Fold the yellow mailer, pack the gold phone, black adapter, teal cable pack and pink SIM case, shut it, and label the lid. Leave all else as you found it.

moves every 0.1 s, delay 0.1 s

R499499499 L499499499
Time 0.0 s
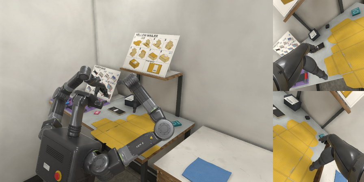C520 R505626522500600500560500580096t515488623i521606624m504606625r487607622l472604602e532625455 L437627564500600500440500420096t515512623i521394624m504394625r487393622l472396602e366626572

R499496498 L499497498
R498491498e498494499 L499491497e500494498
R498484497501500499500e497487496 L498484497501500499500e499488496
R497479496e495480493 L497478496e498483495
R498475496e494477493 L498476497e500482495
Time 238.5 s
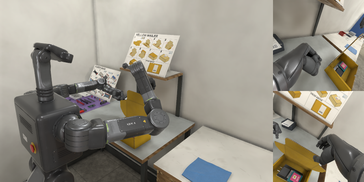C520 R511602531493597524563485576034t515522624i521571626m504572625r488572622l472574609e521606440 L471641582533556424408500460000t521456580i518452625m506457575r490460566l478461560e371614562

hold
R500499498
hold
hold
R500508498
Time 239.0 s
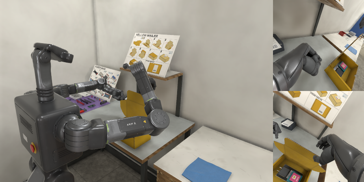C520 R511603531493597524563485576034t515522624i521571626m504572625r488572622l472574609e521606440 L471641582533556424408500460000t521456580i518452625m506457575r490460566l478461560e371614562

R499517497501500499500e503510492
R499523497
R499522497502500499500
R499522497
R499520497501500499500 L500499499
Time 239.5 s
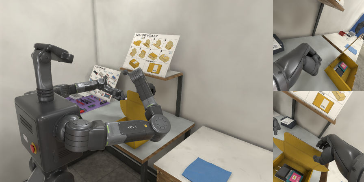C520 R511612531494596526563483576034t515522624i521571626m504572625r488572622l472574609e522611437 L471641582533556424408500460000t521456580i518452625m506457575r490460566l478461560e371615562

R499513498
hold
hold
R500499498t500503500i500497500m500498501r500497500l500497500
Rm500500501
Rt501513497i500493498m500497499
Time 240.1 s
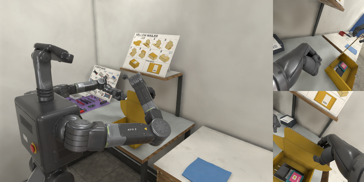C520 R511617531495596526563483576033t515523624i521571626m504571625r488571622l472573609e522615435 L471641582533556424408500460000t521456580i518452625m506457575r490460566l478461560e371615562

Rt500501500i500498500m500499500
R500498499t501507498i500495499m500497499r500497500l500497500
Rt499496502i500501501m500499501l500498500
Rt500499501i500499500m500499500l500498500
Rt501510498i499494499m500497499
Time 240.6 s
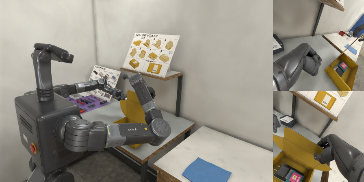C520 R511617531495596526563483576021t516530623i521564625m504568625r488567622l472569609e522615435 L471641582533556424408500460000t521456580i518452625m506457575r490460566l478461560e371615562

Rt500501500i500498500m500498500r500497500l500498500
Rt500501500i500499500m500496500l500496500
R500498499m500496501r500497500
Rt500502500i500499500m499500500
Rt501512497i500493499m500499499
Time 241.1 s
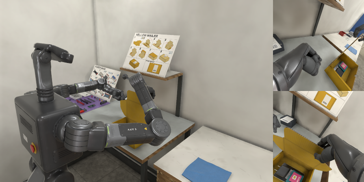C520 R511617531495596526563483576017t515532624i521562625m504564625r488564622l472565609e522615435 L471641582533556424408500460000t521456580i518452625m506457575r490460566l478461560e371615562

Rt500501500i500499500m500499500
Rt500506498i500497499m500495499r500497500l500497500
Rt501513495i499494497m500493498
Rt503523490i499488495m500491497
Rr500496500l500496500
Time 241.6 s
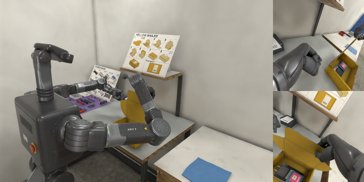C520 R511617531495596526563483576003t516541621i521557624m504560624r488561622l472562609e522615435 L471641582533556424408500460000t521456580i518452625m506457575r490460566l478461560e371615562

R499498498i500488496
Rt502517492i500487495m501496499
R499497499t502519491i500485494m501495498r500497500l501498500
Rt502520490i499484494m500494498l501498500
R500498499r500497500l500497500
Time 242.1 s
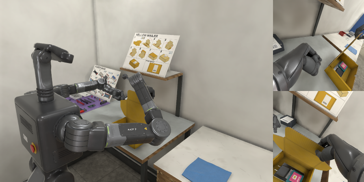C520 R511617531495596526563483576000t517544621i521557624m504556623r488556622l472558609e522615435 L471641582533556424408500460000t521456580i518452625m506457575r490460566l478461560e371615562

R500498498t502521490m500493498
Rt502522489i499483493m501493497r500498499l500498500
Rm501493497r500495498
R500503498
R500511498
R500514498t502523488i498482492m500492496l500499500
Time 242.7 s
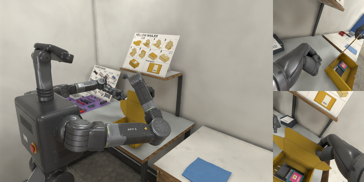C520 R511616531495596526563482576000t517544621i522556625m504555624r487554622l472555609e522615435 L471641582533556424408500460000t521456580i518452625m506457575r490460566l478461560e371615562

R500514499
R501514499498500501500t502524488i498484493m500493497r501495498
Rl501498499
hold
L502499497
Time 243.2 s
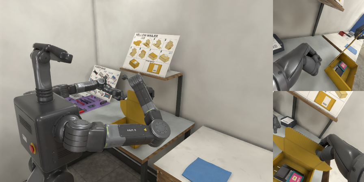C520 R511617531496596528562480576000t517545621i519556624m504555624r487554622l472554609e522616435 L471641582533556424408500460000t521456580i518452625m506457575r490460566l478461560e372615562

L505498488
L509499478500499500500
L512499472
L510499471500499501500
L498498473500498505500
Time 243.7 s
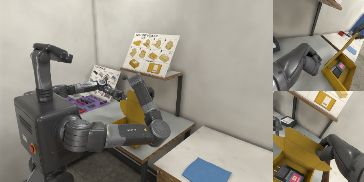C520 R511617531496596528562480576000t517545621i519557624m503555624r487554622l472554609e522616435 L474641575534556424409500459000t521456580i518452625m506457575r490460566l478461560e369615562

L486498476500496509500e474483502
L483497480499493513500
L488497481499491516500
L494499481499489516500i500503499
L496499481499487514500i500504499
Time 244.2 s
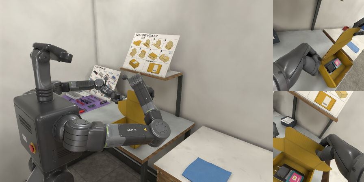C520 R510617531495596528562481576000t517545621i519557625m503555624r487553622l472554609e522616434 L469641564531560427414485451000t521456580i517449626m506457575r490460566l478461560e360608563

L498499481498485510500i500505498
L499499480498483507500
L502499480499482504500
L504499480501481501500i500504499
L506499482503481498500i501505498
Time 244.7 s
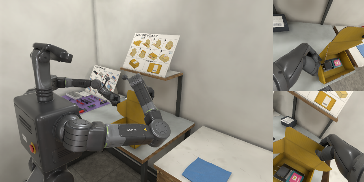C520 R510617531495596528562481576000t517545621i519557625m503555624r487553622l472554609e522616434 L468641556540564434434471431000t521456580i517451625m506457575r490460566l478461560e355598563

L507499483505482496500
L509499485506482496500e507497501
L511499486506482496500i500503499
L512498488506482495500
L513498489506482495500
